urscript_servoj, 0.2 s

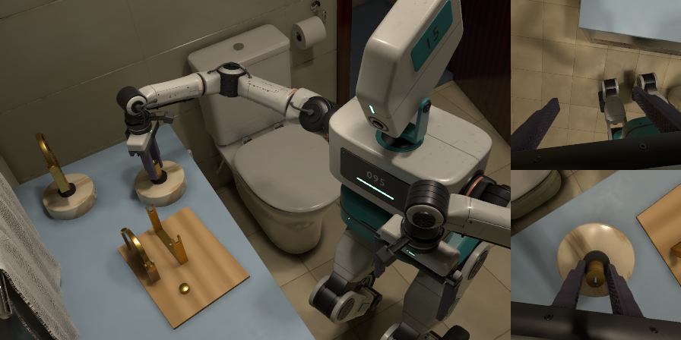R joints 46 87 -30 81 -95 106 46, 365 -608 842, 0 0 -100, 81 59 0, 37. L joints 147 49 -108 117 -46 98 -115, 312 204 1004, 0 0 -100, 0 -100 0, 128. Torso joints 205. Base. Camera 838 450 1928, -43 -55 -72, -71 70 -11
servoj([0.8048, 1.5170, -0.5294, 1.4173, -1.6543, 1.8418, 0.8083]) # right
rq_move(181) # right
servoj([2.5621, 0.8639, -1.8855, 2.0421, -0.8112, 1.7120, -2.0104]) # left
rq_move(0) # left
set_torso([0.205])
set_base([0.000, 0.000, 0.0000])

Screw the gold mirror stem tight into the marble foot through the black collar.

servoj([0.7941, 1.5288, -0.5287, 1.4217, -1.6393, 1.8255, 0.3368]) # right
